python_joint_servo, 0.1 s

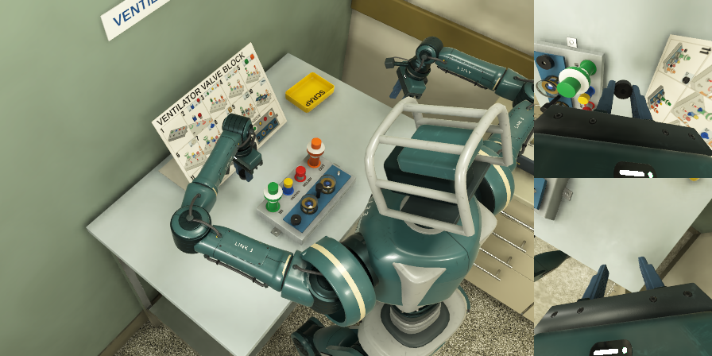R joints 100 79 -98 100 -79 81 -40, 439 -399 151, 13 21 -97, 86 -50 0, 53. L joints 93 34 -91 91 -86 87 -21, 501 132 140, 1 -6 -100, 98 21 0, 27. Torso joints 407. Base. Camera -213 564 1299, 47 -33 -82, -59 -81 -1
right.servo_j([1.753, 1.387, -1.714, 1.752, -1.378, 1.405, -0.691])
right.gripper.move(0.053)
left.servo_j([1.622, 0.589, -1.596, 1.582, -1.506, 1.520, -0.364])
left.gripper.move(0.027)
torso.move(0.407)
base.move(0.000, 0.000, 0.000)

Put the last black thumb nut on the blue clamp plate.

left.servo_j([1.641, 0.469, -1.584, 1.590, -1.500, 1.530, -0.105])
left.gripper.move(0.018)
